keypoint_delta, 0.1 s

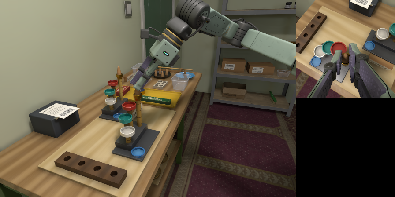R -34 205 536, -62 78 -6, -10 0 99, 12. Camera 395, -1 43 90, 100 3 0

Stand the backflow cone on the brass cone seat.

R500505500500500504500500496
